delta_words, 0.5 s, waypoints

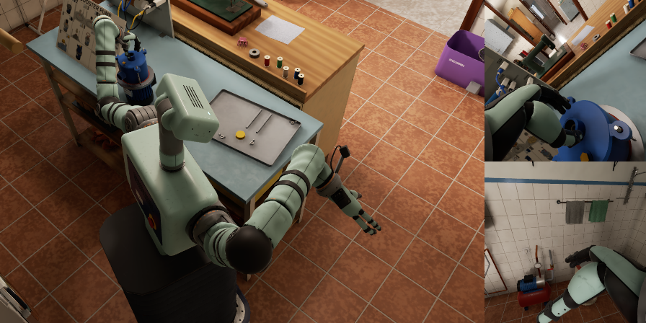R 316 958 598, 68 71 17, 26 -2 -96, 81, tips 13 -10 103, 18 89 104, 3 90 105. L -426 1182 1477, 0 100 1, -46 1 -89, 39, tips 13 -15 104, 20 -66 105, 5 -67 105. Base. Camera 1438, 1 79 62, 100 -1 0

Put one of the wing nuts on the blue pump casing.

R right 1 tipaway 0i500500500 L right 181 down 15 near 38 tipaway 19 cw 15 tipleft 1 open 1t500502500i500501500m500502499
